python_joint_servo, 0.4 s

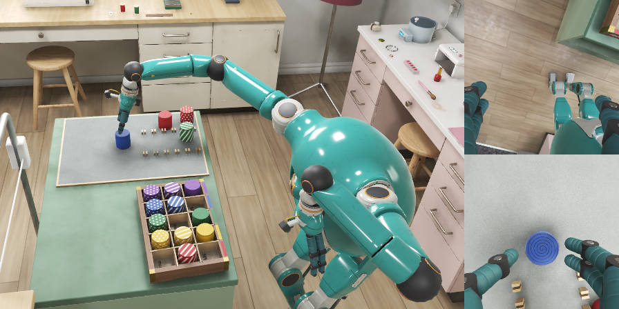R joints 96 97 -71 65 -83 76 -74, 559 -621 112, 23 -11 -97, -39 -92 2, 56, tips 0 -37 145, 12 36 147, -12 36 147. L joints 117 94 -48 130 -53 107 -18, 330 251 247, -1 -1 -100, 0 -100 1, 126, tips 0 75 145, 12 -74 147, -12 -74 147. Torso joints 378. Base. Camera 915 924 1242, -37 -68 -63, -90 43 6
right.servo_j([1.680, 1.686, -1.244, 1.141, -1.442, 1.320, -1.290])
right.gripper.move(0.056)
right.move_thumb(0.000, -0.037, 0.145)
right.move_index(0.012, 0.036, 0.147)
right.move_middle(-0.012, 0.036, 0.147)
left.servo_j([2.039, 1.642, -0.833, 2.270, -0.921, 1.861, -0.308])
left.gripper.move(0.126)
left.move_thumb(0.000, 0.075, 0.145)
left.move_index(0.012, -0.074, 0.147)
left.move_middle(-0.012, -0.074, 0.147)
torso.move(0.378)
base.move(0.000, 0.000, 0.000)

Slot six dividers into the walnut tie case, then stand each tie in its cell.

right.servo_j([1.596, 1.676, -1.261, 1.167, -1.424, 1.218, -1.273])
right.gripper.move(0.066)
right.move_thumb(0.000, -0.042, 0.145)
right.move_index(0.012, 0.041, 0.147)
right.move_middle(-0.012, 0.041, 0.147)
